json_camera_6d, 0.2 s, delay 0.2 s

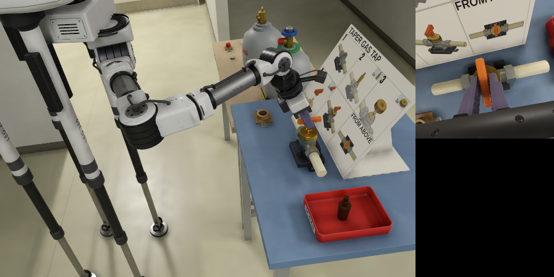R 285 -48 1027, 52 63 57, 8 63 -77, 16. Base. Camera 784, -10 -76 -64
{"arm": {"position": [0.285, -0.048, 1.027], "rotation": [0.849, -0.451, -0.275, 0.085, 0.630, -0.772], "gripper": 0.016}, "base": [0.000, 0.000, 0.000]}

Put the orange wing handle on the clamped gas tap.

{"arm": {"position": [0.286, -0.039, 1.035], "rotation": [0.851, -0.448, -0.274, 0.085, 0.632, -0.770], "gripper": 0.000}, "base": [0.000, 0.000, 0.000]}
